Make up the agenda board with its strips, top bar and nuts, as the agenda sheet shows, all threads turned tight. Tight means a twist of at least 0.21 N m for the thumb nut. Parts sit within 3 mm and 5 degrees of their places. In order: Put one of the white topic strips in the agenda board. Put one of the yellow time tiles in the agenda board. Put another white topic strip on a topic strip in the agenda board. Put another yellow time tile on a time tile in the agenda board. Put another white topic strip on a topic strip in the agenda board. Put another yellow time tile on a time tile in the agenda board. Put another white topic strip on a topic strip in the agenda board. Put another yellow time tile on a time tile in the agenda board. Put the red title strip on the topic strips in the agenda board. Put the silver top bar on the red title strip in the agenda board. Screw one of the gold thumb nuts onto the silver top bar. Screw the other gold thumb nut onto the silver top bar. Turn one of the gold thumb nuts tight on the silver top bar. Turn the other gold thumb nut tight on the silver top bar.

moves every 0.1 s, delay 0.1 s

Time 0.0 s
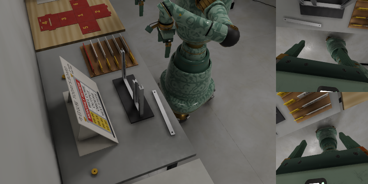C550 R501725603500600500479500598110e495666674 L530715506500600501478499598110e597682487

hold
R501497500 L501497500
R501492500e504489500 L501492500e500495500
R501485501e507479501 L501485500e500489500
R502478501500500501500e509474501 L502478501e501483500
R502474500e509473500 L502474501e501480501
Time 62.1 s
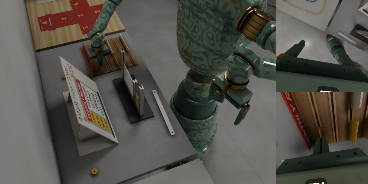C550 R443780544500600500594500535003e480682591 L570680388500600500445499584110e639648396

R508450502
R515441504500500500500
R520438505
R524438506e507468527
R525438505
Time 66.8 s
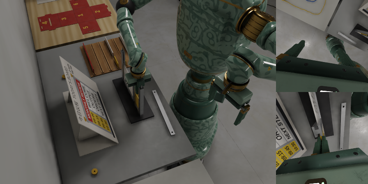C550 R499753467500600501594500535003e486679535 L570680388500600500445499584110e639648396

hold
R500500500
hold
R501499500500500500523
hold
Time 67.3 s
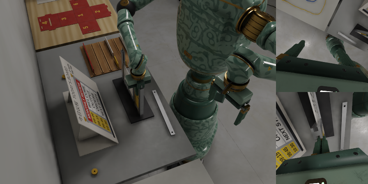C550 R499754467500600500594500535003e486679535 L570680388500600500445499584110e639648396

hold
R500500501
R500497501
R500483500
R500466500
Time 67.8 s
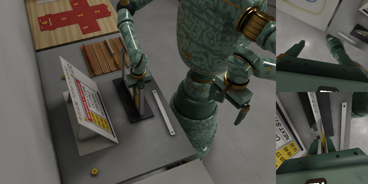C550 R499751467500600500594500535026e485677535 L570680388500600500445499584110e639648396

R499450503
R497441508
R493445523e485469524
R488456539
R483473553
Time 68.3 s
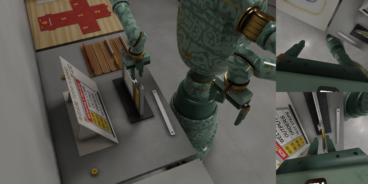C550 R497726474500600500594500535026e480663541 L570680388500600501445499584110e639648396

R480488561
R480496563
R480499564
R480500564
R480500563
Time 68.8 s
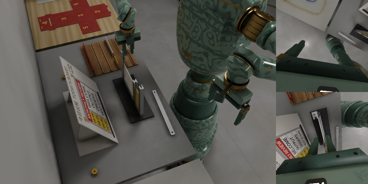C550 R485721510500600499594500535026e474657581 L570680388500600501445499584110e639648396

R480500564
R480501564501500500500
R480501564
R480502564
R482506564
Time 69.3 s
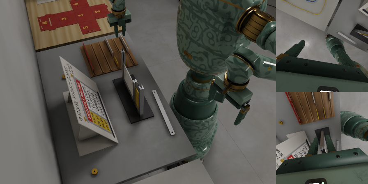C550 R475721545500600499594500535026e486657615 L570680388500600501445499584110e639648396

R484511564
R489519563
R493527560
R498535555
R503542550
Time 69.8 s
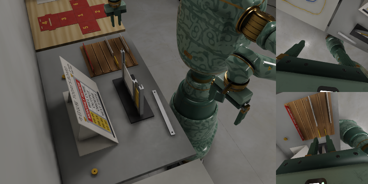C550 R470733577501600499594500535026e507660636 L570680388500600500445499584110e639648396

R508548544
R512552536
R514555528
R515554521
R511544512
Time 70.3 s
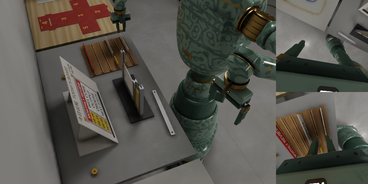C550 R476762595501600500594499535026e510661638 L570680388500600500445499584110e639648396

R505532505
R502518502
R501506500
R501501500
hold
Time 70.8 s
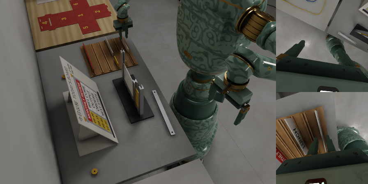C550 R477772597500600500594500535026e506663635 L570680388500600500446499584110e639648396

R500500500
hold
hold
R500509500
R500517500
R500520500
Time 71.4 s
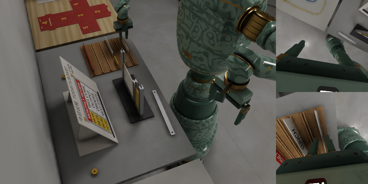C550 R477775597500600500594500535026e505664635 L570680388500600500445499584110e639648396

R500518500
R501510500
hold
hold
R500500500500500500474
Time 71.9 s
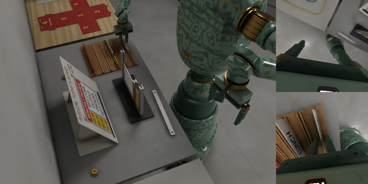C550 R477781597500600500594500535026e501667631 L570680388500600500445499584110e639648396

hold
hold
hold
hold
hold
R500483500
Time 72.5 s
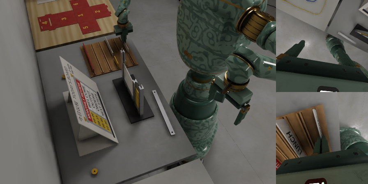C550 R477781597500600500594500535003e500667631 L570680388500600500445499584110e639648396

R499465499
R496452494
R491445487
R487442481500500500500
R485442477
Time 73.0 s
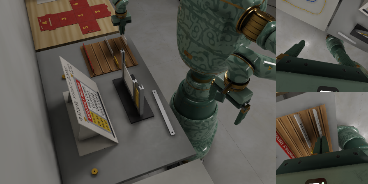C550 R474755591500600500594500535003e511660639 L570680388500600500445500584110e639648396

R486444473
R488446469
R492450463
R495454457
R500460450
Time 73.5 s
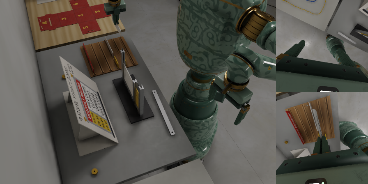C550 R468726573500600500594500535003e504659634 L570680388500600500445500584110e639648396

R505469445
R510477441e462495462
R514485439
R517492439
R519497439
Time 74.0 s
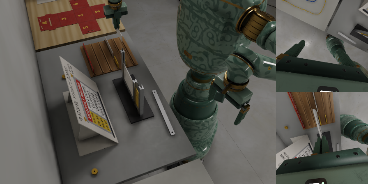C550 R474716541500600501594500535003e484658612 L570680388500600500445500584110e639648396

R520499439
R520500440
R520499440
R520500442499500499500
R517504451
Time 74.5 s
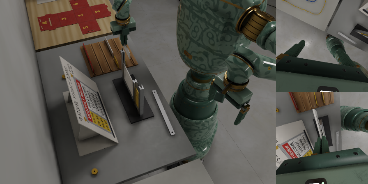C550 R484715508500600501594499534003e473659578 L570680388500600500445500584110e639648396

R512508464
R506513481
R502516493
R500512499
R500506501
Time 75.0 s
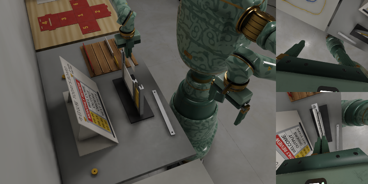C550 R487721498501600501594499535003e473663568 L570680388500600500446500584110e639648396

R500502501
hold
R500500500
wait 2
R500501500
R500502500
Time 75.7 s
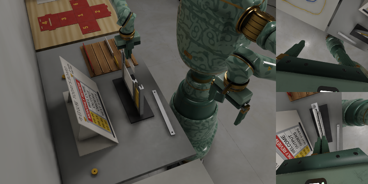C550 R487723498500600500594499535003e473664568 L570680388500600500445499584110e639648396

R500505501
R501508501
R500510500
R500511500499500500500
R500514501
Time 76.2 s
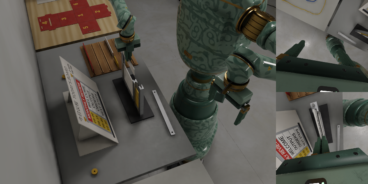C550 R487727498501600500594499535003e474666568 L570680388500600500445499584110e639648396

R500517502
R500519502
R501520501
R501521500
R500523500
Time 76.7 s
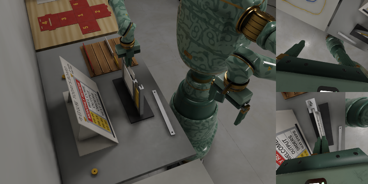C550 R487738498501600500594500535003e475673568 L570680388500600500445499584110e639648396

R500519501
R501512501
R501506500
hold
hold
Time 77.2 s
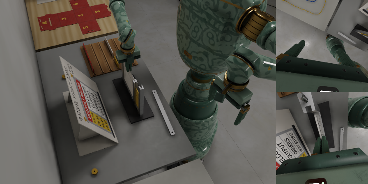C550 R487745498500600500594500535003e475676568 L570680388500600500445499584110e639648396

hold
R500499501500500500523
hold
hold
hold
R500490500
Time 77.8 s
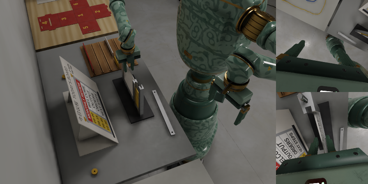C550 R487745498500600500594500535026e475676568 L570680388500600500445499584110e639648396

R500474500
R498460505
R494450515
R489455531
R483473548
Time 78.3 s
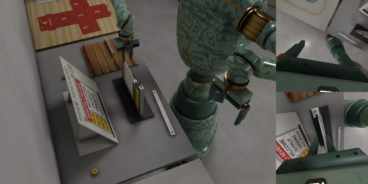C550 R484724505500600499594500535026e473664576 L570680388500600501445499584110e639648396

R478489558501500500500
R476497562
R477504562
R478511561
R480524556
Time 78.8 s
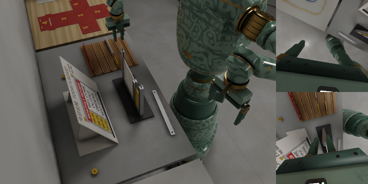C550 R472723537500600499594500535026e482661609 L570680388500600501445499584110e639648396

R484539545
R488551532
R493560519
R497563508
R500564503
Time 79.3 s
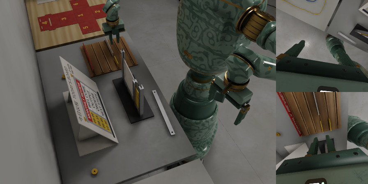C550 R467752553501600500594499535026e487669615 L570680388500600500445499584110e639648396

R501555500
R501541499
R501525499
R501512500
R500504500
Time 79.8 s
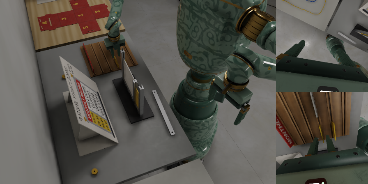C550 R467771553500600501594499535026e486677610 L570680388500600500446499584110e639648396

hold
hold
hold
R500509500
R500518500
R501521500
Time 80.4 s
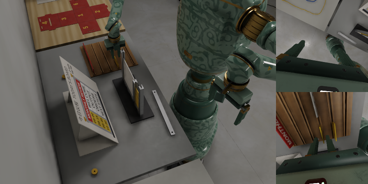C550 R467774553500600500594500535026e486680608 L570680388500600500445499584110e639648396

R500518500
R501510500
hold
R501500500
R500500500500500500474
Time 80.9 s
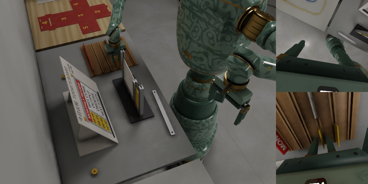C550 R467781553500600500594500535026e486682607 L570680388500600500445499584110e639648396

hold
hold
hold
hold
hold
R500483500
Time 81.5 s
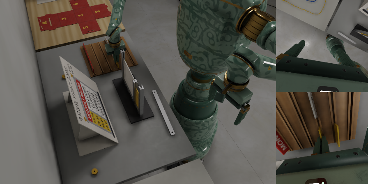C550 R467781553500600500594500535003e486682607 L570680388500600500445499584110e639648396

R500465500
R500450500e501473516
R501441499e502471516
R502437498
R502435497
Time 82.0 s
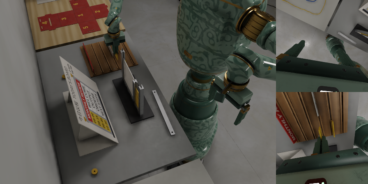C550 R467757552500600500594500535003e487669615 L570680388500600500445499584110e639648396

R503436496
R504437492
R508441481
R512448469
R517463456
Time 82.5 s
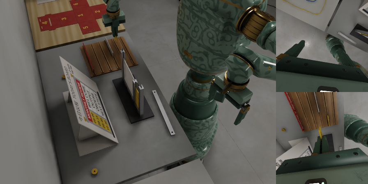C550 R470724546500600500594500535003e485660614 L570680388500600500445500584110e639648396

R521477446
R523489441500500500500e476495444
R523496440
R523499440
R523500440
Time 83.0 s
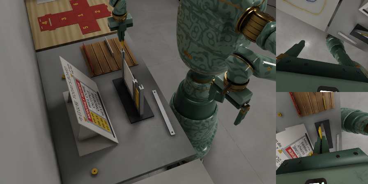C550 R480715519500600501594500535003e475658590 L570680388500600500446500584110e639648396

R523500439
R523499440
R524499440
R523500442
R519504451
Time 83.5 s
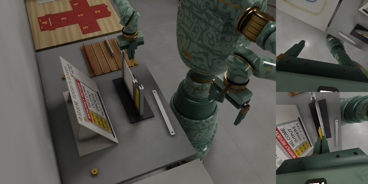C550 R493715482500600501594499535003e477659548 L570680388500600500445500584110e639648396

R514508461
R508513477
R503516490
R501512497
R500506499
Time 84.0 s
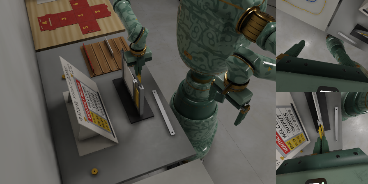C550 R499721467500600500594500535003e481663537 L570680388500600500446500584110e639648396

hold
hold
R500500501
hold
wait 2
R500501500
